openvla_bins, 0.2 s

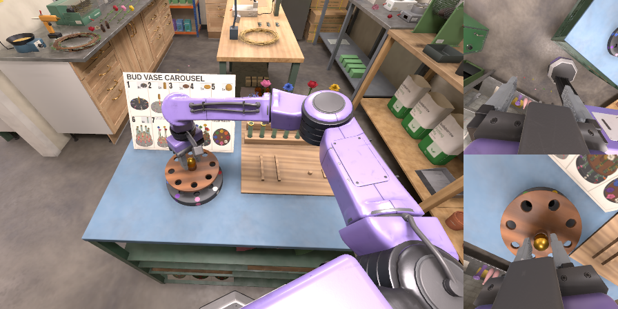R -135 22 659, -1 65 76, 72 -52 46, 40. L -543 88 179, 0 65 76, 92 -29 25, 94. Base. Head -23 50. Camera 636, 0 -65 -76

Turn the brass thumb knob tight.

128 128 128 129 78 68 109 128 128 128 128 128 128 255 128 128 128 128 128
